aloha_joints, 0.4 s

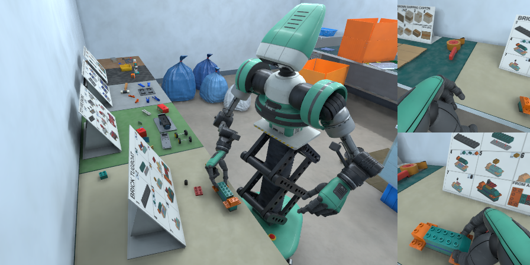R joints 28 17 -49 115 7 -66 78, 467 89 49, 9 62 -78, 99 -13 1, 15, tips 16 26 124, 15 65 125, 7 45 62, -10 43 56, -22 42 51. L joints -17 29 53 132 70 -80 29, 371 398 154, 26 -55 -80, -91 -42 0, 33, tips 15 -14 125, 15 -80 125, 7 -44 74, -10 -40 66, -21 -40 59. Torso joints 231. Base. Camera 955 680 754, -46 -72 -51, -84 54 0
[-0.302, 0.503, 0.925, 2.304, 1.229, -1.402, 0.505, 0.34, 0.015, -0.014, 0.125, 0.015, -0.080, 0.125, 0.007, -0.044, 0.074, -0.010, -0.040, 0.066, -0.021, -0.040, 0.059, 0.490, 0.293, -0.851, 1.999, 0.117, -1.155, 1.368, 0.15, 0.016, 0.026, 0.124, 0.015, 0.065, 0.125, 0.007, 0.045, 0.062, -0.010, 0.043, 0.056, -0.022, 0.042, 0.051, 0.231, 0.000, 0.000, 0.000]

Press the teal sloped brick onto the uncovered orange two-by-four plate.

[-0.297, 0.508, 0.920, 2.296, 1.228, -1.401, 0.506, 0.34, 0.016, -0.014, 0.124, 0.015, -0.080, 0.125, 0.007, -0.044, 0.074, -0.010, -0.040, 0.066, -0.022, -0.040, 0.058, 0.477, 0.291, -0.860, 1.966, 0.105, -1.121, 1.368, 0.01, 0.018, 0.058, 0.111, 0.021, 0.034, 0.112, 0.007, 0.045, 0.062, -0.010, 0.043, 0.056, -0.021, 0.042, 0.051, 0.231, 0.000, 0.000, 0.000]
